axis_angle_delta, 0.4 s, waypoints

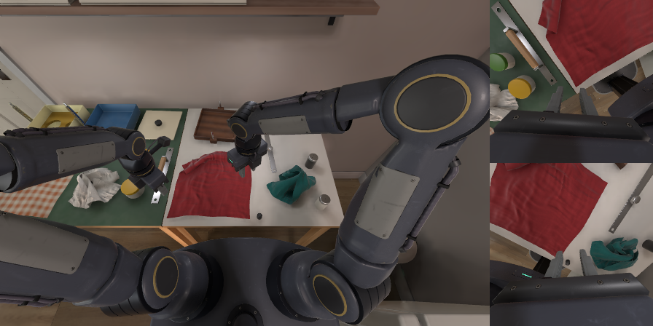R 374 -8 161, 0 0 -100, 59 -81 0, 32. L 319 270 145, 0 0 -100, -62 -78 1, 32. Base. Head 0 57. Camera 42 1 717, 54 0 -84, 0 -100 0

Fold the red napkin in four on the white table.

right position: -4.6 0.3 -4.6; rotation: 0.00 0.00 1.00 24.4
left position: -2.2 -0.1 -4.5; rotation: 0.00 -0.01 -1.00 26.0
base: 0.0 0.0 0.0
head: 0.1 -0.1
